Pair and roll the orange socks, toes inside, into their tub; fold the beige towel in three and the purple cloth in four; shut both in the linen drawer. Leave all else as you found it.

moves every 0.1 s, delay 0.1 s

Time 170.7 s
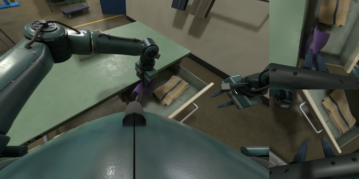C555 R588600304495598517474483595040e632535233 L511612336500600500558500419010e442535312 E500554

L511549484499500499500e516526497
L517543476
L520539472498499498500
L520535471497499497500
L519531473496500497500
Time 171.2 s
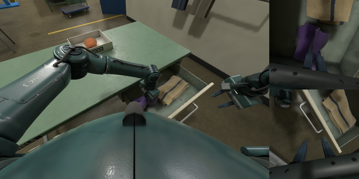C555 R588600304496598517474483595040e632535233 L518636326502600497558496419010e449550310 E500554

L518528474496500497500
L517525476496500497500
L510516485
hold
hold
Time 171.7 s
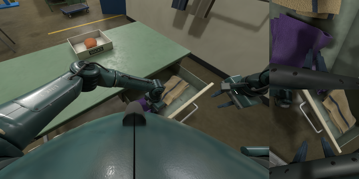C555 R588600304496598517474483595040e632535233 L526648315506600492558490419010e456560306 E500554

hold
L500500499499500500530
L501499498
L502498497
L503497495
L507495490
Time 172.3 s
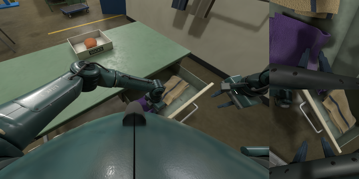C555 R588600304496598517474483595040e632535233 L526647314506599492558490419031e456560306 E500554

L510491486e507491501
L508476491
L502460499501500501500
L498450504502500501500
L497447504503500502500
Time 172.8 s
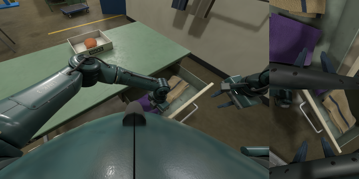C555 R588601304496598517474483595040e632535233 L529637310506600492558490419040e457554308 E500554

L498446503504500503500e497463507
L499447503504500503500
L497449505503500503500
L494449509502499502500
L491451513
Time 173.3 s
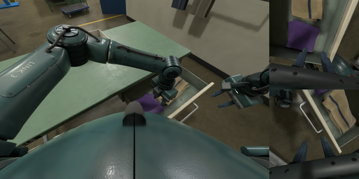C555 R588600304496598517474483595040e632535233 L528611312502600498558497418040e454536311 E500554

L488452517501500501500e487473501
L486452519e487473500
L487456519e488477499
L492473512e493488499
Le497494499
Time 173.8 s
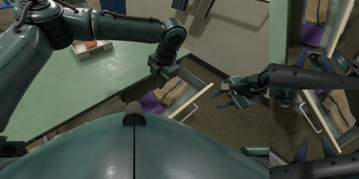C555 R588601304496598517474483595040e632535233 L522585320500600500558500419040e447523311 E500554

L500499500
hold
R500503499501499500460
R499522495504494502500
R497543491508488504500
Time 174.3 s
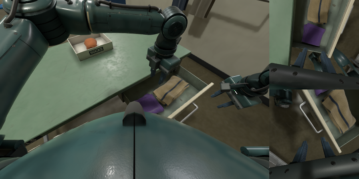C555 R588601304495598517473482595036e632535233 L521582321500600500558500419040e446521311 E500554

R496553488510485505500
R495554487511484504500
R495553488511484504500
R494552490510485505500
R493547497507490504500
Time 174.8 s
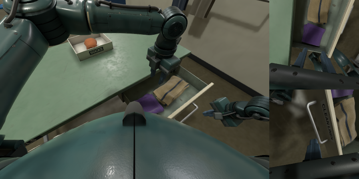C555 R586626298482593531453464581000e632534230 L521582321500600500558500419040e447521311 E500554

R491543504
R489539510501499500500
R489534514500500500500
R487520518
R484507522
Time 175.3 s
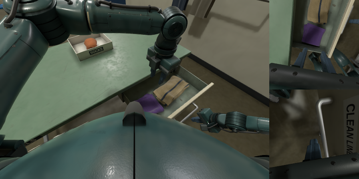C555 R582647299476591534447458574000e631542248 L521582321500600500558500419040e447521311 E500554

R480500528
R475498536
R467497546 L500501501
R466497548
R465497549
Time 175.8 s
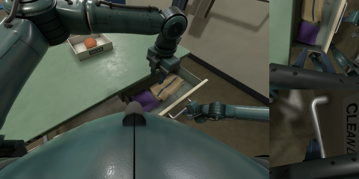C555 R572651314477591533447459575000e626548262 L521582322500600501558501419040e446521311 E500554

R465496549
R465496549
R465496549e471504539
R465495548e468503538
R466495546e468501534
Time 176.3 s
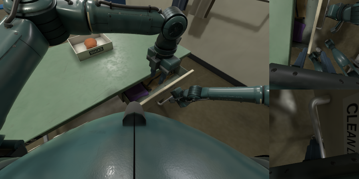C555 R556652337477591533447459575000e613553283 L521582322500600501558501419040e446521311 E500554

R470495541
R474495534
R479495527
R482495523502500502500
R484495521
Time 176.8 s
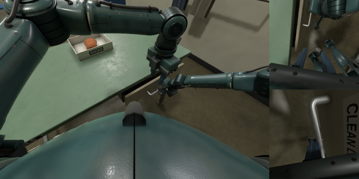C555 R544652354477592533447460575000e599555296 L521582322500600500558501419040e446521311 E500554

R485495519
R488495514
hold
hold
hold
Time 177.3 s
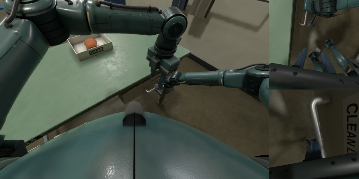C555 R540652359477591534447459574000e595556299 L521582322500600501558501419040e446521311 E500554

R501489497501500501540
R509483486
R516479477
R520480474
R520480473498499499500
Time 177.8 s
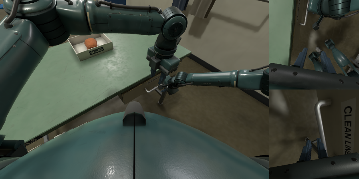C555 R545646352476591535448458574022e602552295 L521582322500600500558500419040e447521311 E500554

R519475475496498498500
R517468476494497496500e519473486
R517464476493497494500
R516461477492497493500
R516460477491497493500
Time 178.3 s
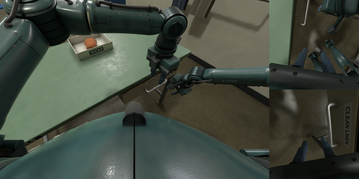C555 R554630339481595526442468575040e614541285 L521582321500600500558500419040e447521311 E500554

R516459478491496494500
R516461479491496494500
R510475486494498496500
hold
hold
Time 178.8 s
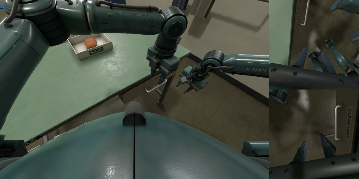C555 R561613330489598514436482575040e620532277 L521582322500600500558500419040e447521311 E500554

R500500500
hold
hold
hold
hold
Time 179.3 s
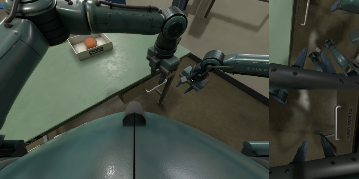C555 R561613329489598513436483575040e620532277 L521582321500600500558500419040e447521311 E500554

hold
hold
hold
hold
hold
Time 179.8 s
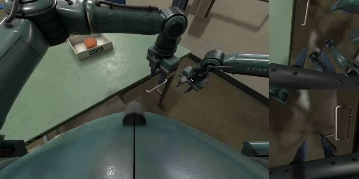C555 R561613329489598513436483575040e620532277 L521582321500600500558500419040e447521311 E500554

done
